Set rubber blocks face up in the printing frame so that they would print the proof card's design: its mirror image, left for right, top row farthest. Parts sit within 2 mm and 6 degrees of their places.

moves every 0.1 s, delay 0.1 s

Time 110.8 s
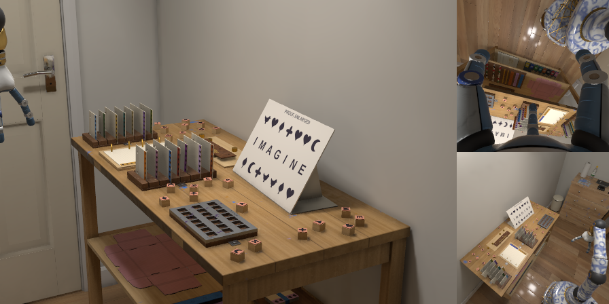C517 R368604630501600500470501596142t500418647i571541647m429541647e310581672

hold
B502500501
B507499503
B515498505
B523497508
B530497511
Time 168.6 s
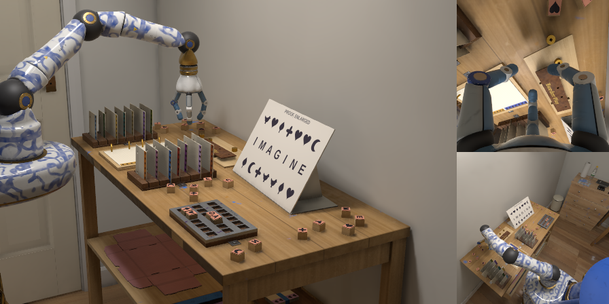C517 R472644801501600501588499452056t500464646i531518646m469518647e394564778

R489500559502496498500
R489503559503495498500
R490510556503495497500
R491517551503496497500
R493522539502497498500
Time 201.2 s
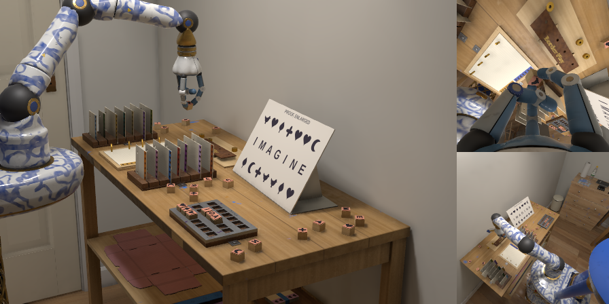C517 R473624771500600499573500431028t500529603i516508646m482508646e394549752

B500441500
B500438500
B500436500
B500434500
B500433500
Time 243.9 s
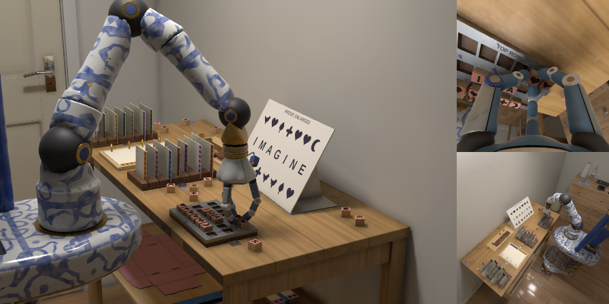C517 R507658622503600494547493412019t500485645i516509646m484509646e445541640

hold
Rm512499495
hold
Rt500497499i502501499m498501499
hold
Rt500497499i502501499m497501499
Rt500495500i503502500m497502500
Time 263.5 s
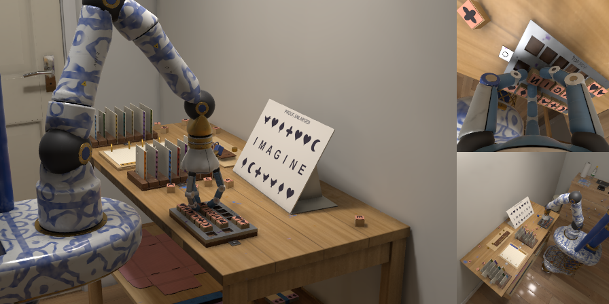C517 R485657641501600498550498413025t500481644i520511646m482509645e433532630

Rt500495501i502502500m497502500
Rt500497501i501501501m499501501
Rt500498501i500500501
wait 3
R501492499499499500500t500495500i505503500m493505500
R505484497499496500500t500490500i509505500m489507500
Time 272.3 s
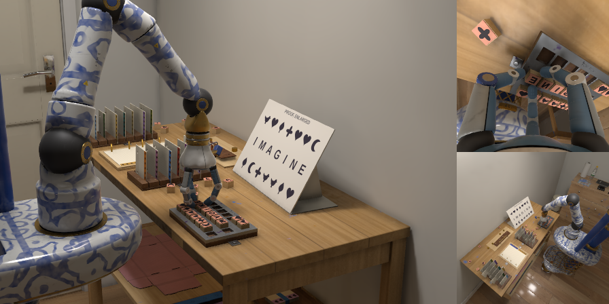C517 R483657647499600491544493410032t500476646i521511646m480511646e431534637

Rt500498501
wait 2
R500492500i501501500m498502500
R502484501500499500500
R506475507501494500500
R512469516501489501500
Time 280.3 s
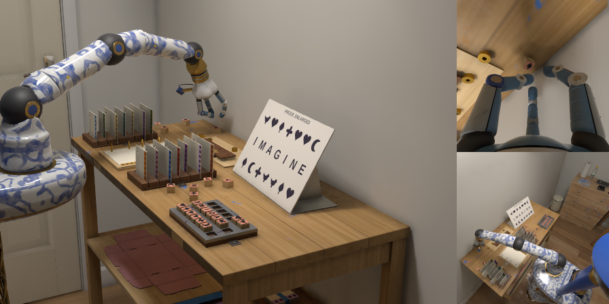C517 R492649827528592527566461565025t500495638i524514647m475514646e414579757

Rt500511491
Rt500509493
Rt500509491
Rt500509489
Rt500509490
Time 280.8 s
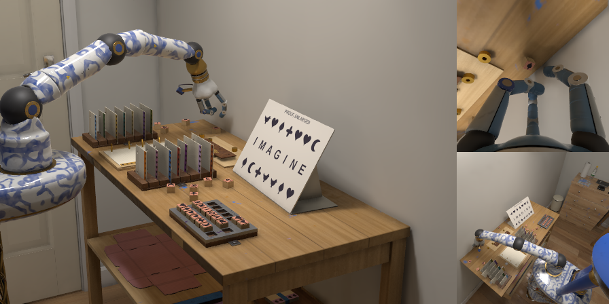C517 R492649827528592527566461565031t500513623i524514647m475514646e414579757

R500501500t500509490
R501505500501499500500t500507491
R502510499
R502516499500498500500t500502496
R501521500500498500500t500501497
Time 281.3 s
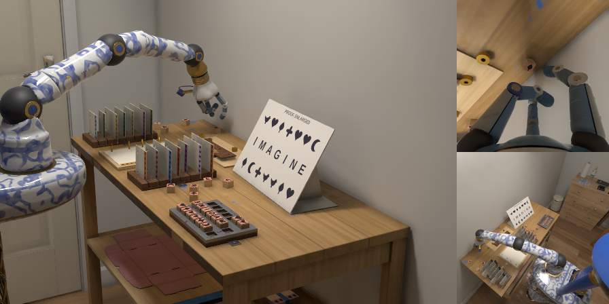C517 R493651827528592528565461565039t500526608i524514647m475514646e415579756

R501521500t500501497
R500519499t500501497
R500513499t500500497
R500507500t500500497
R500502500t500500497
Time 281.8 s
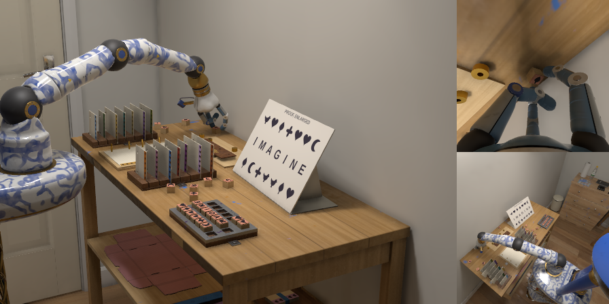C517 R493661826527592528564461566040t500527603i524514647m475514646e416584757

Rt500500497
hold
R500500500t500501500
Ri496498501m504498501
Rt500501501i494496499m506497499
Rt500501502i493496499m507497499
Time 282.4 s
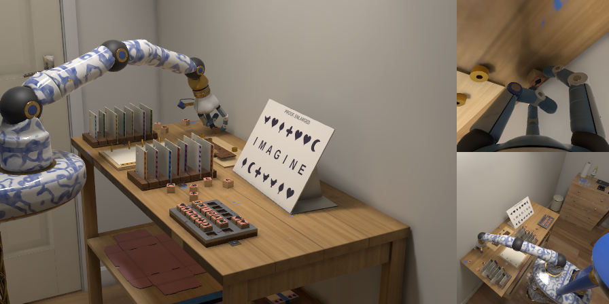C517 R493661827527592528564461566040t500528600i524514647m476514647e416584757

Ri493496498m507496498
Ri493496498m507496498
Ri493496498m506496499
Rm507497498
Ri493498498
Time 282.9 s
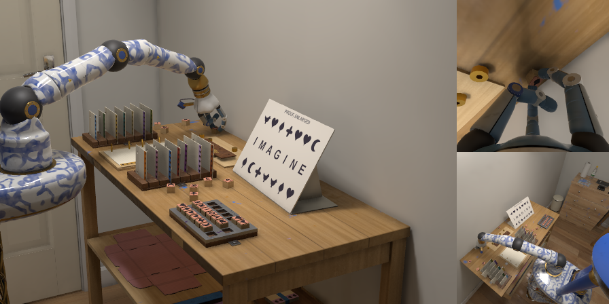C517 R493661827527592528564461566029t500529602i517509646m483509646e416584757

hold
hold
R500496499
R500489497
R501474488500503501500
R502461477499506502500
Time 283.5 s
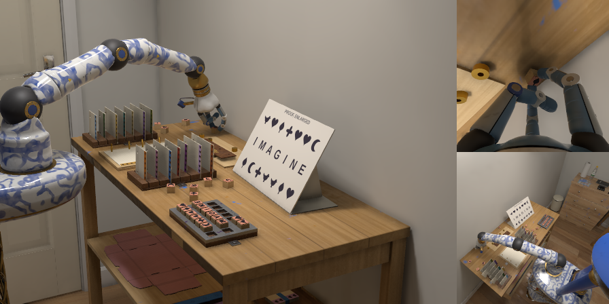C517 R493659826527592528564461566028t500529602i517508646m483508646e416582757

R503452460499511504500
R503450446499515505500
R504453438498517505500
R504460435498518505500e487462476
R505474434497518505500
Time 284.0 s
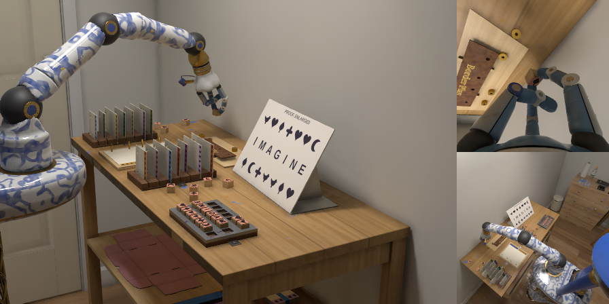C517 R494637805527594522578465552028t500529602i517508646m483508646e411560746

R505488434497518505500
R505496435497518504500
R505499435498519504500
R504499434498519503500
R504500434497519503500
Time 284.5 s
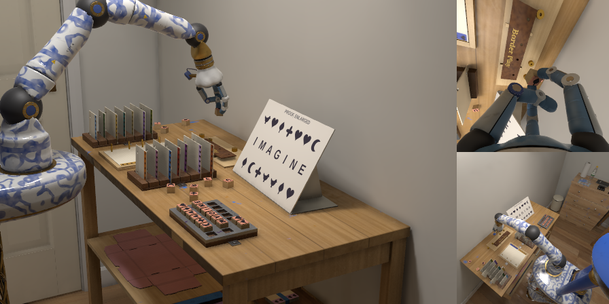C517 R496630771526596511593472525028t500529602i517508646m483508646e407548735

R505500435497518502500
R505500436498518502500
R505500436498519501500
R505499435497519501500
R504500436497518501500
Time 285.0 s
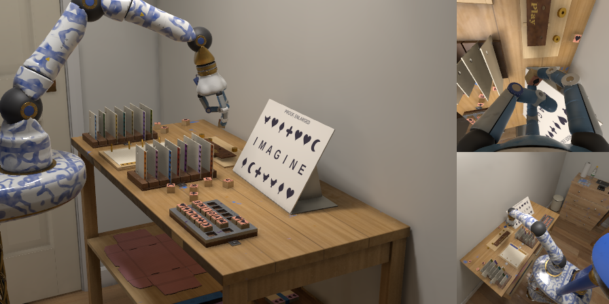C517 R498630736524597500597476493028t500529602i517508646m483508646e406542726

R504500436497518500500
R505500436498518499500e506501491
R505499436498518499500
R505500436497518499500
R505500436497518498500
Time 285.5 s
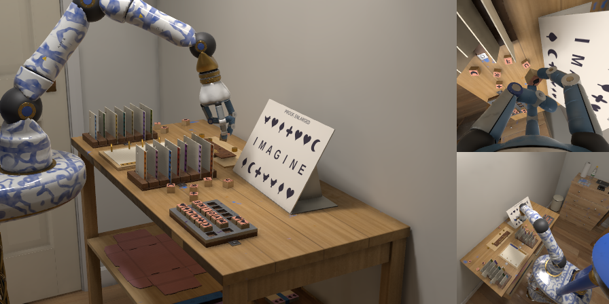C517 R500630702523597489590475463028t500529602i517508646m483508646e409542720

R504500436497519497500
R504499435497519497500
R504500436497518497500
R505502437497517497500
R505510436497517496500
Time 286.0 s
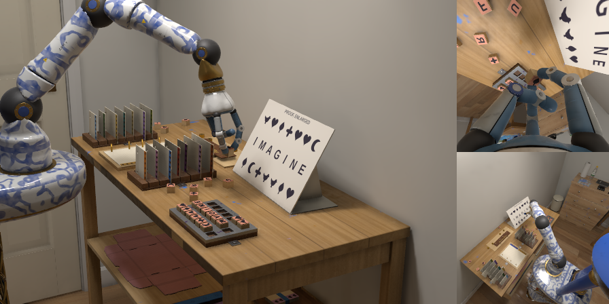C517 R501630668521595478572470437028t500529602i517508646m483508646e416546712

R505519436497518495500
R504530440497517495500
R504538445497515495500
R503539459498511496500
R502533475498506497500
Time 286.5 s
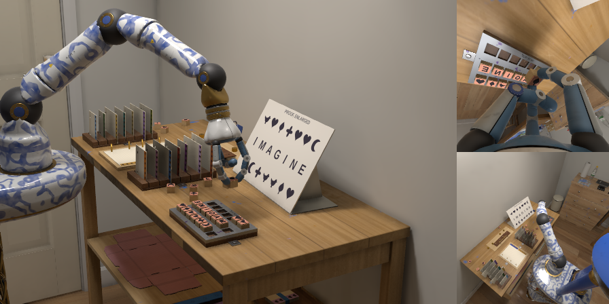C517 R503642636519593468548463420028t500529602i517508646m483508646e428557702

R501523490499503498500
R500512497
R500504500
hold
hold
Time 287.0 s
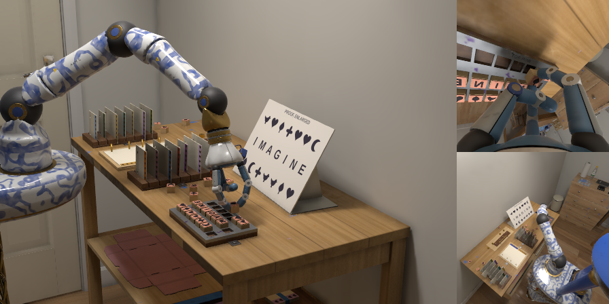C517 R503652629519592465541461418028t500529602i517508646m483508646e432563698

hold
R500500499
R499501497501499501500
R499501497
R499501497
R499504498
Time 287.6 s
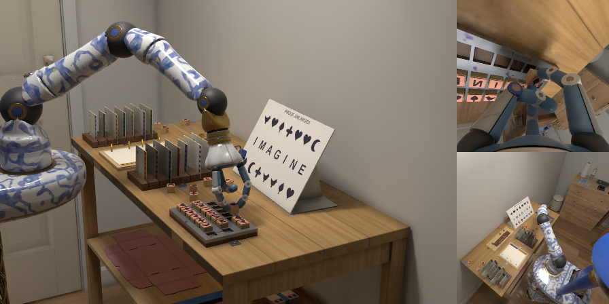C517 R503652628519592466542462418028t500529602i517508646m483508646e433563697

R499507499
R500506500
hold
hold
hold
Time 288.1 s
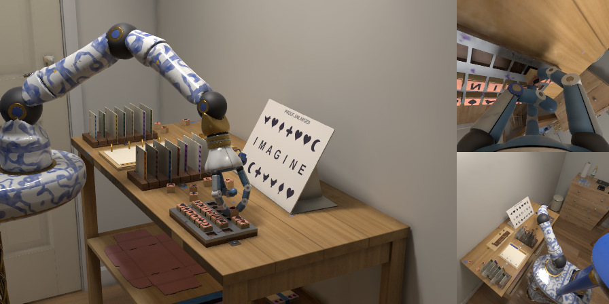C517 R503655628519592466542462418028t500529602i517508646m483508646e433564696

R499501500
R499503499
R499503499
R500503499500499500500
R500502500
R500503500
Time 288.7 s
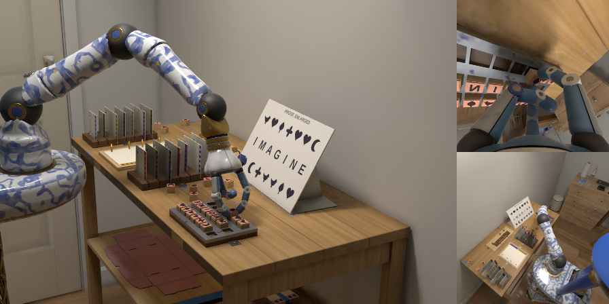C517 R503656627519592466543462418028t500529602i517508646m483508646e433564696

hold
R500502500
R500502500
hold
hold
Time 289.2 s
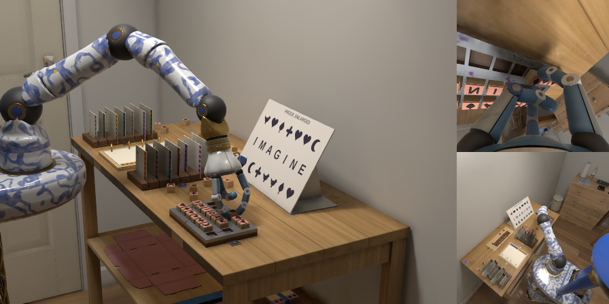C517 R503657627519592466543461418028t500529602i517507646m483508646e433564696

R500500500
R500499500
hold
hold
R500501500
R500502500
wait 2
